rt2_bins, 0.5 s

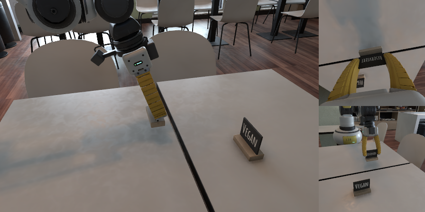R 690 60 833, 30 0 -95, 0 100 0, 73. Camera 601 -419 1149, 16 82 -55, 98 -21 -2

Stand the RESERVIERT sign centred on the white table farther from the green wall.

0 43 93 127 128 128 128 100
